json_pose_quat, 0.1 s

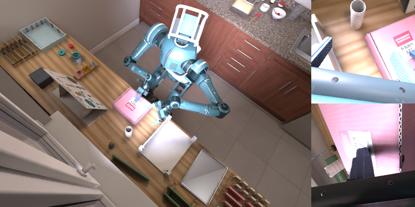R 442 36 88, 70 10 -70, -69 -12 -71, 0. L 486 236 214, 57 -29 -77, -45 -89 0, 110. Base. Camera 897 505 1357, -39 -25 -89, -74 66 14
{"right": {"position": [0.442, 0.036, 0.088], "rotation": [0.288, -0.702, 0.599, -0.256], "gripper": 0.000}, "left": {"position": [0.486, 0.236, 0.214], "rotation": [0.079, 0.914, -0.219, 0.333], "gripper": 0.110}, "base": [0.000, 0.000, 0.000]}

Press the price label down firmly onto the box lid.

{"right": {"position": [0.442, 0.036, 0.081], "rotation": [0.286, -0.703, 0.599, -0.254]}}
